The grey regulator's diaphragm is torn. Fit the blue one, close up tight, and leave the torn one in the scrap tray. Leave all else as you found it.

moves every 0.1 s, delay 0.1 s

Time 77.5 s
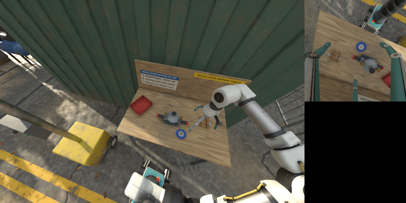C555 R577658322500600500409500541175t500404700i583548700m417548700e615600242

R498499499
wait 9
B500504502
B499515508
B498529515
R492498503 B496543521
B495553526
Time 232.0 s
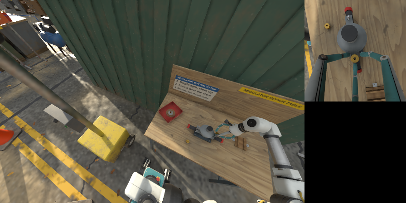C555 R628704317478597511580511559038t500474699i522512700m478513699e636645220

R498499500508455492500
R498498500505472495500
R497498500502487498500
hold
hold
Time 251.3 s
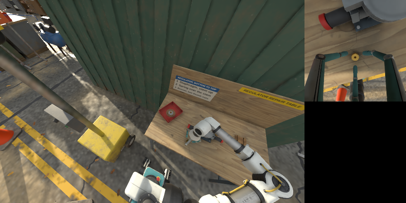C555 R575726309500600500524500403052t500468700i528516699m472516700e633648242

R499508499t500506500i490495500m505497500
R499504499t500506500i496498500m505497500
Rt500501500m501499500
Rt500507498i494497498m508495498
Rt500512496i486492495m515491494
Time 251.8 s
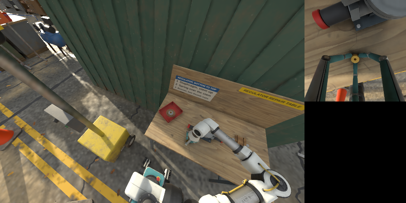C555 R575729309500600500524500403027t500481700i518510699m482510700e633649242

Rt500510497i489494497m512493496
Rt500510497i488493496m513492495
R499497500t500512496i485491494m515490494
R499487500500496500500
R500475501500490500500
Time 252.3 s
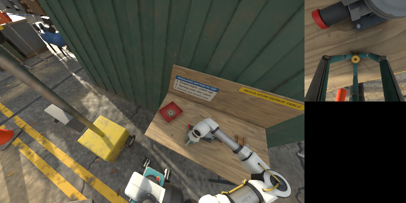C555 R575730309500600500524500403022t500484699i516509699m485510699e633649242

R503465505500473500500t500512496i484491494m516489494
R507461510500456500500e500485498
R511464513500443500500t500514496i483490494m518489493e499488500
R513468515500438500500t500515495i480489493m521487492e499489500
R514472515500437500500t500517494i478488491m522486490
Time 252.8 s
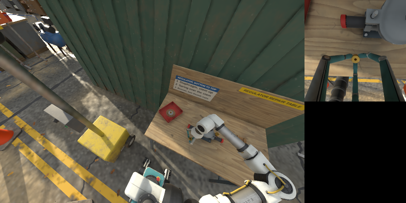C555 R578715312500600500573500431022t500484699i515509699m485510699e632643242

R514475515500437500500i479488491m521486491
R513477516500437500500t500516495i480488492m521487492
R514478516500437499500
R514478516501437499500e498495504
R514478516501437500500e497495506
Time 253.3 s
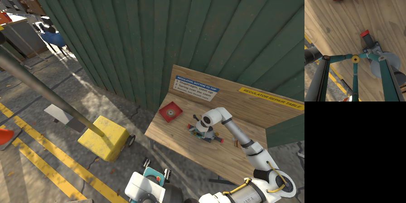C555 R584705319500600499599500512022t500484698i515509699m485510699e631642245

R515478517500437500500t500514496i481489493m519487492e497494506
R517478519500437499500e496494508
R519481522500437499500
R520485523500439499500i482490493m518489492
R517499519500450500500t500513496i483490494m518489493
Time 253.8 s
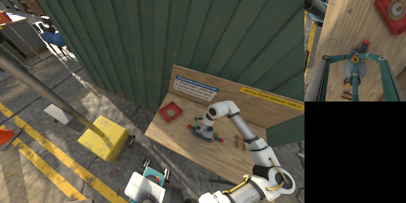C555 R592696327500600500546500589022t500484699i515509699m484509699e629639248

R511512512500464500500i484491494m517490493
R504515505500480500500
R500508501501491499500
hold
hold
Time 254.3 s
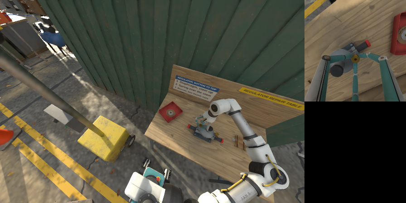C555 R597699333500600500497500600022t500484699i515509699m485509699e628641251

R499498499500500500500
hold
hold
R498499500
R497499500
R496500499
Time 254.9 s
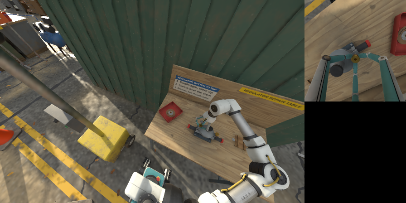C555 R597699333500600500496500600022t500484699i515509699m485509699e628641251

R496501499
R497503499
R498505499
R499506499i483490493m517489493
R499506499
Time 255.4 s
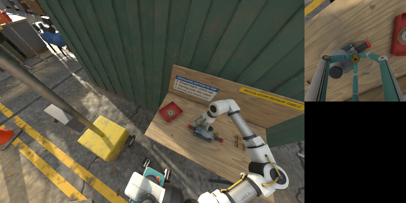C555 R596701333500600500496500600022t500484699i515509699m485509699e628642251

R498506500
R498505500
R498505500
Rt500514496i482490493m519489493
R498498499t500515495m520488492
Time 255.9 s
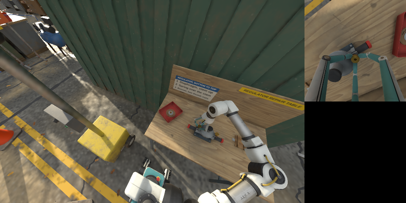C555 R596704333500600500496500600022t500483699i515509698m484509699e629643251

hold
hold
Ri482489493
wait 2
R498499500500507500500
R498499500500515500500
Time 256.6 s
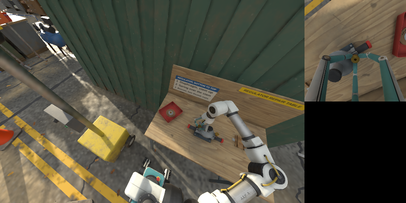C555 R596703332500600500496500600022t500484699i515509698m484509699e629643251

R498499500500527500500
R497499501499537498500
R495499502498547490500
R494499503496554482500
R494499503499560483500
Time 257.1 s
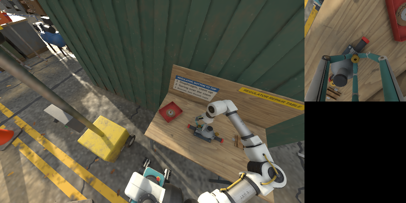C555 R596704333503600498539500592022t500484699i515508698m485509699e627642253

R496499502504564488500e492491512
R499499501509566492500e498495502
R500499500511566494500
R500499500511566494500t500514496m522487491
R500499500511566494500
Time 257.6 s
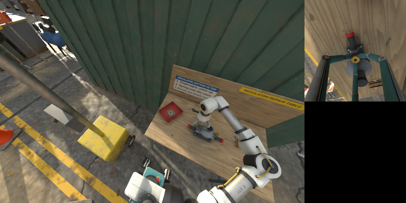C555 R596703333516598492597486520022t500484698i514509698m484510700e624638259

R500499500511566494500m522486490
R500499500511566494500t500513496m520487491
R501499500511566494500t500512497m519487492
R501499499510566494500i482490493
R501499499510567494500e500497499
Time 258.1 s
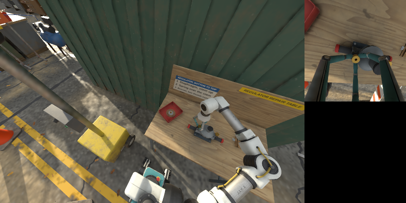C555 R597703333515599492566484426022t500484698i516509699m485510699e624639259

R500499499510567493500t500512497m517488493
R500499499511566493500t500511497i482491493m516488493
R500499498511566493500i483492493
R500499498511566494500t500510497i484493493m514489494
R500499498510566494500i483493493m514489495
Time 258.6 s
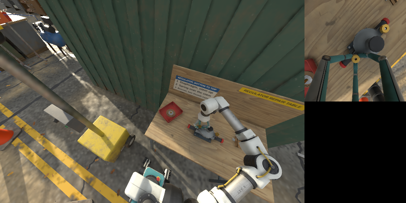C555 R597704333516598492470497405022t500484699i516508699m485510698e624639259

R499499498510566494500t500512497i482492493m515488495
R499499498510567494500t500514496i480491492m517488494
R499499498511567494500e500499500
R499499498511566494500t500513496i482492493m516489495
R498499498510566493500t500512496i483493494m515490495
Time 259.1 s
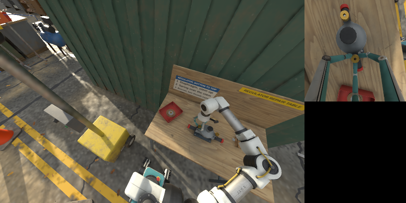C555 R597704332516598492404513477022t500483699i515508699m485509698e625639258

R497499499510565493500t500511496i484494494m514490495
R497499499508557493500i486494495m514490495
R497499499507546494500
R498499499504528495500t500513496i485493495m516490495e498496502
Rt500514495i484492494m518489493
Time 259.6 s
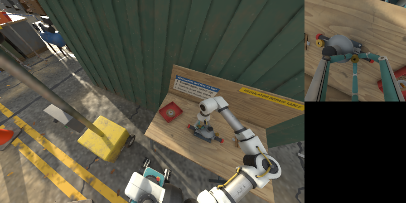C555 R596704332517598491426519564022t500483699i514508698m484509699e624639259

hold
R499499499500501500500m517489494
Rm519488493
Rt500511497i487494496m515491495
R499499500499498499500t500504499i496498499m505497499
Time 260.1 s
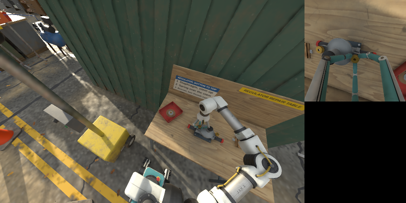C555 R596704332518598491434519573022t500483699i514508698m484509699e623637259

R499499501498494499500t500499500i501500500m499500500
R498499501495484499500t500499500i501500500m499500500
R498499501493471500500t500498500i501501500m498501500
R498499500490456502500t500498500i501501500m498502500
R498499500487444504500t500495499i504502500m496503500e497492502
